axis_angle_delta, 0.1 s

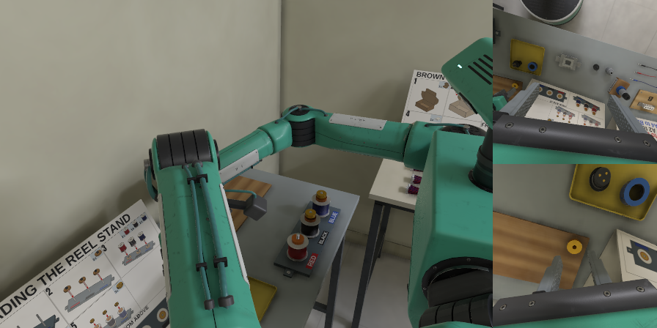R 654 10 881, 0 1 -100, -36 93 1, 41. L 464 286 1168, 0 0 -100, 0 100 0, 110. Base. Camera 228 643 1644, 33 -77 -55, -93 -37 -3

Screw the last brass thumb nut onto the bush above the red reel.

right position: 0.0 0.0 -0.3
left position: 0.0 0.1 0.0
base: 0.0 0.0 0.0
